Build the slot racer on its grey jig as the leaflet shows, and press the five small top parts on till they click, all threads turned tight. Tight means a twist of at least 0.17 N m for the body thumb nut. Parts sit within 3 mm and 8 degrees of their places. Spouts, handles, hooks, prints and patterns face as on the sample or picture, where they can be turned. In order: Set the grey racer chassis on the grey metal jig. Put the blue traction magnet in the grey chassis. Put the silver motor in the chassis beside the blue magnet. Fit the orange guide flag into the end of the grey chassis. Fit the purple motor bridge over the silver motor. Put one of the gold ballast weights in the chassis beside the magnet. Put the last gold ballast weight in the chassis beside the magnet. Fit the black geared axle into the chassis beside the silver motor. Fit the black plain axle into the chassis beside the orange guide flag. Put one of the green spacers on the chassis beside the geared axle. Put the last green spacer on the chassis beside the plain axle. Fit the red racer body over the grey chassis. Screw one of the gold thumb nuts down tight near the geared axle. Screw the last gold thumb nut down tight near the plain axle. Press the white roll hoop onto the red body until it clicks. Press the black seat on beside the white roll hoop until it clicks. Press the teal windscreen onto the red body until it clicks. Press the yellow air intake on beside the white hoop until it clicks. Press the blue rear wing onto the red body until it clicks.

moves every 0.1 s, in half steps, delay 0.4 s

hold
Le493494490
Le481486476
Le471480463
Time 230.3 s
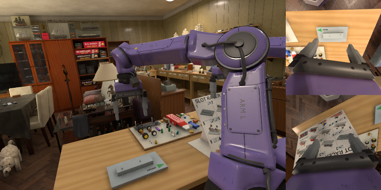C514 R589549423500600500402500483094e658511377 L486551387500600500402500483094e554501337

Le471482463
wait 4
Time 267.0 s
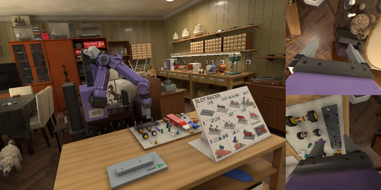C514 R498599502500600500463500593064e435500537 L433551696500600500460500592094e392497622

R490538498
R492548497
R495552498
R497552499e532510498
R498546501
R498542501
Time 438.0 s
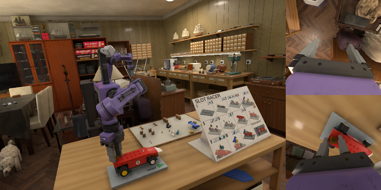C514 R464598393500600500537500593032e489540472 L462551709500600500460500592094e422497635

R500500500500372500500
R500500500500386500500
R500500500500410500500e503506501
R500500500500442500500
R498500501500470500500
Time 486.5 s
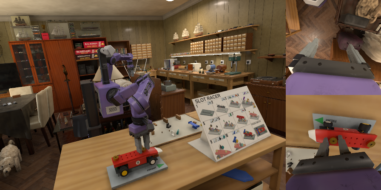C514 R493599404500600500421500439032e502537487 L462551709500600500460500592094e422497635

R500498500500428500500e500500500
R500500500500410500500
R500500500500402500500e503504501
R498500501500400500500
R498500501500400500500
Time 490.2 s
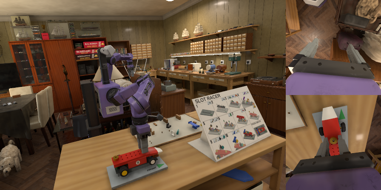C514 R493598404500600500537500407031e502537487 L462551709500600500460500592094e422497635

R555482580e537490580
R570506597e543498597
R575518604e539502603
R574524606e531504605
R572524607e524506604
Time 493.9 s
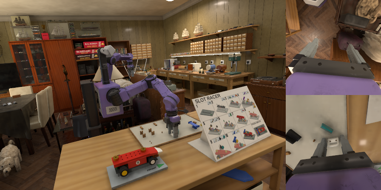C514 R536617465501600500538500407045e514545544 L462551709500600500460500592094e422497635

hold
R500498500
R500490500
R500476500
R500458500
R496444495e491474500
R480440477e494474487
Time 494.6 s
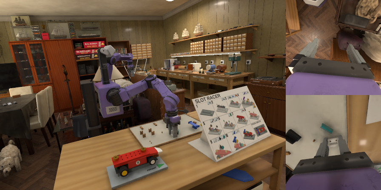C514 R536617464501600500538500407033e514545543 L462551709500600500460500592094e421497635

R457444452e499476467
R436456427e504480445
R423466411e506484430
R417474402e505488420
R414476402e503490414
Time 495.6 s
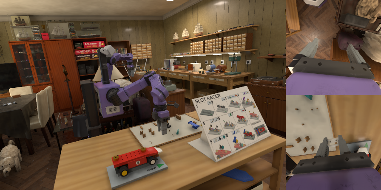C514 R517600442501600501538500407033e513536527 L462551709500600500460500592094e422497635

R414478402e464498399
R419478406e458498405
R424480412e455502411
R438484428e460506426
R450492442
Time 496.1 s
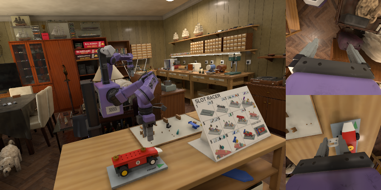C514 R498594420501600501538501407033e509535505 L462551709500600500460500592094e421497635

R463504456
R469516464
R481526476
R489528487
R497520495
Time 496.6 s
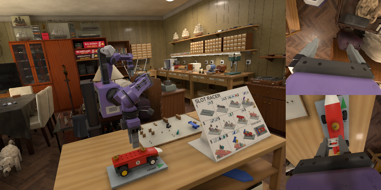C514 R482591403501600501538500407033e500535486 L462551709500600500460500592094e421497635

hold
hold
hold
R499506503
R499512503
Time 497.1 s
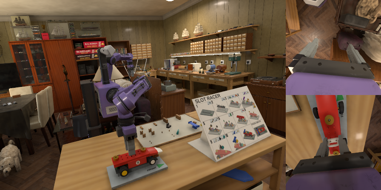C514 R479596399500600500538500407033e497538481 L462551709500600500460500592094e422497635

R499516503
R498514501500502500500
R498516501
R500518500
R500524500
R500526500e505516497
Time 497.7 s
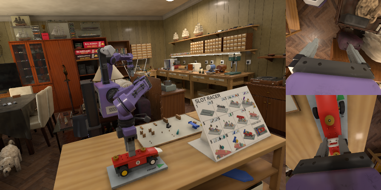C514 R479598399500600500538500407033e497538481 L462551709500600500460500592094e422497635

R500532500
R500538500
R500538500
hold
R498530501
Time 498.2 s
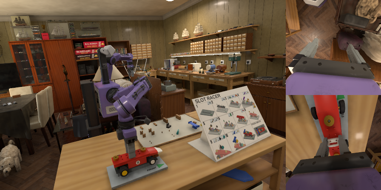C514 R479599399500600499537499407033e498539481 L462551709500600500460500592094e422497635

R498520501
R498512501
R498504501
hold
R498502501
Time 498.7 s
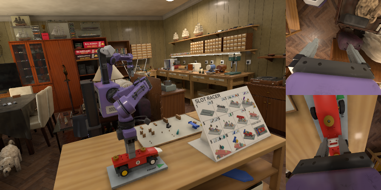C514 R479600399501600498537498407033e498540481 L462551710500600500460500592094e422497635

hold
hold
R498496501
R498490501
hold
R499490503
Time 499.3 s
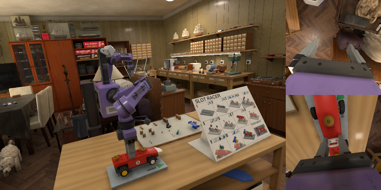C514 R479600399501600499537499407033e498539481 L462551709500600500460500592094e421497635

hold
hold
hold
R499502503
R499506503
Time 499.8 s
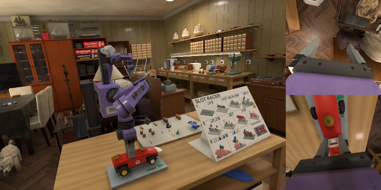C514 R479599399501600500537500407033e497539480 L462551708500600500460500592094e421497635

R499506503
R499502503500500500510
R499500503502500499506
R500500500
hold
R500500500
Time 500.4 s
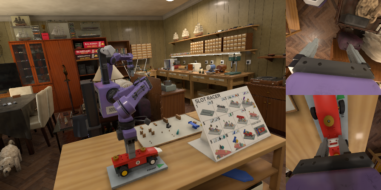C514 R479600399500600499537499407033e498539481 L462551709500600500460500592094e421497635

R500488500
R500472500
R500456500e496490502
R499444503
R503432507
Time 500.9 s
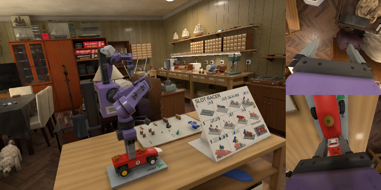C514 R479600399501600500537500407039e497539480 L462551709500600500460500592094e421497635

R509426514500498500507
R518444527500494500500
R524470540500486500500
R525494543500474500500e529496541
R525504539500464500500
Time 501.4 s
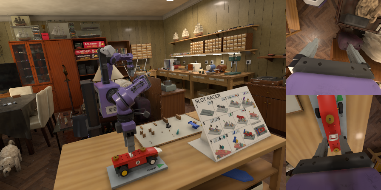C514 R479590399501600500537500407039e496536481 L462551709500600500460500592094e422497635

R529508546501458502500
R535510559501456502500
R540512569500454500500e538504568
R542514573500454500500e534506570
R544514572502456499500e530506570
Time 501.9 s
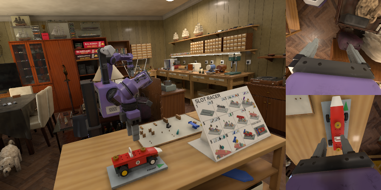C514 R484583407501600500550499413046e500532489 L462551709500600500460500592094e422497635

R544514572503456501500e526506572
R543514570502454499500e523506571
R543514570500454500500e520508573
R544512572500454500500e515508573
R544512572501456502500e511510573
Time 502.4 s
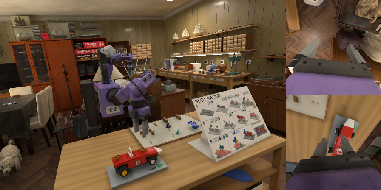C514 R493586421500600500577499436046e508533504 L462551709500600500460500592094e421497635

R544512572503456501500e508510572
R543514570502456499500e504510572
R543514570502454499500e501510571
R543514570502454499500e497512572
R544512572500454500500e494512570
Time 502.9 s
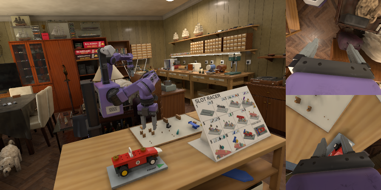C514 R503589437500600500594500467046e512535521 L462551709500600500460500592094e422497635

R544512572500456500500e491512569
R544512572500456500500e488510566
R543514570503456501500e486512562
R543514570503454501500e483512562
R543514570502454499500e481512558
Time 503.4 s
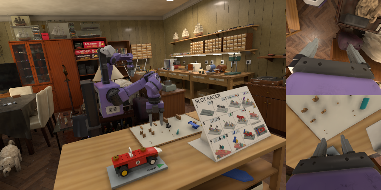C514 R513592453500600500600500502046e513538537 L462551709500600500460500592094e422497635

R544514572500454500500e479512557
R543514570500456500500e476512556
R544512572500456500500e476512552
R542512568502456499500e476512547
R535510559502456499500e481512538
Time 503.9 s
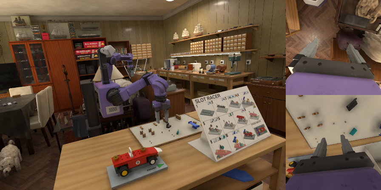C514 R523595469500600500593500537046e509541552 L462551709500600500460500592094e422497635

R527510547500458500500
R523510538500468500500
R521514534500480500500
R518518527
R511522519
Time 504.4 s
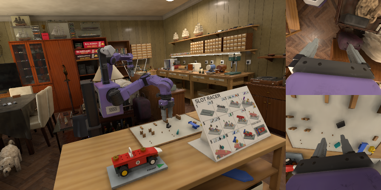C514 R532598485500600500575500567046e504544564 L462551709500600500460500592094e422497635

hold
R502508504
hold
hold
hold
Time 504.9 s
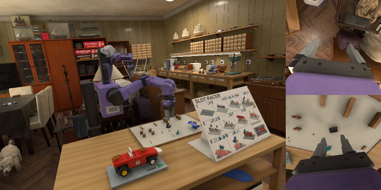C514 R537602492500600500563500577046e502546568 L462551709500600500460500592094e422497635

R496512502
R493526503e501518506
R491542504500498500500e502526508
R491550504e503532507
R495554503
R496550502
